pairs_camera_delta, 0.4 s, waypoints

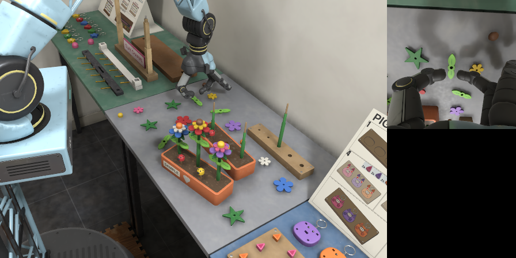R 12 -128 1370, -2 78 63, 85 -31 42, 22, tips 0 -24 158, 30 122 160, 0 22 160, -30 122 160. Camera 794, 2 -78 -63

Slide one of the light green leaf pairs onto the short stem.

position x=+1 y=+19 z=+15 grip=-5 thumb thumb_x=+0 thumb_y=+4 thumb_z=+0 index index_x=+0 index_y=+4 index_z=-4 middle middle_x=+0 middle_y=-3 middle_z=+0 ring ring_x=+0 ring_y=+3 ring_z=-3
